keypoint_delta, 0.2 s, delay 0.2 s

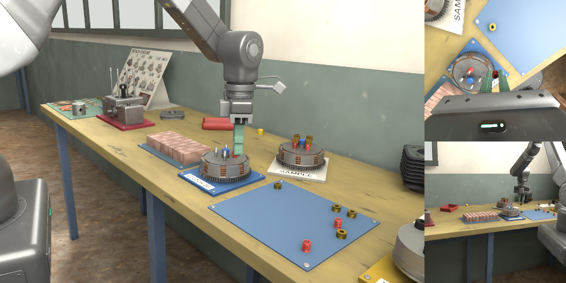R 64 259 751, 0 100 -1, 1 -1 -100, 13. Base. Camera 360, 0 31 95, 100 -2 0

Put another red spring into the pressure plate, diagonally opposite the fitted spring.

R454490569499500496499500505 B500500500
